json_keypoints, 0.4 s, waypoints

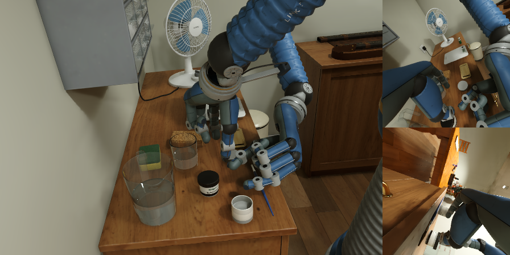R 654 126 54, 92 29 -28, -30 95 0, 36, tips 26 32 198, 27 118 200, 11 70 120, -19 65 106. L 712 68 120, 0 1 -100, -33 95 0, 66, tips 26 -29 198, 42 -121 200, 11 -121 199, -18 -65 106. Camera 759 775 578, 2 -87 -50, -99 3 -10
{"right": {"points": [544.0, 91.0, 87.5, 662.3, 99.1, 54.0, 645.4, 152.4, 53.8], "thumb": [26.2, 32.2, 198.0], "index": [26.8, 118.4, 199.6], "middle": [10.6, 69.8, 119.6], "ring": [-18.6, 64.9, 106.4]}, "left": {"points": [711.5, 67.0, 240.3, 698.0, 108.5, 120.5, 726.0, 27.1, 120.1], "thumb": [26.1, -28.8, 197.5], "index": [41.7, -120.8, 199.7], "middle": [11.2, -120.8, 199.0], "ring": [-18.1, -64.6, 106.2]}}

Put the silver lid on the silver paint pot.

{"right": {"points": [487.6, 138.1, 98.1, 604.6, 158.3, 65.4, 582.5, 209.4, 65.2], "thumb": [26.2, 32.5, 198.0], "index": [26.7, 117.6, 199.6], "middle": [10.5, 70.2, 119.4], "ring": [-18.6, 64.9, 106.5]}, "left": {"points": [670.1, -16.7, 188.1, 641.7, 15.6, 68.1, 698.8, -48.9, 68.1], "thumb": [26.4, -28.9, 197.6], "index": [42.2, -121.2, 199.7], "middle": [11.2, -121.3, 199.0], "ring": [-18.1, -64.6, 106.4]}}
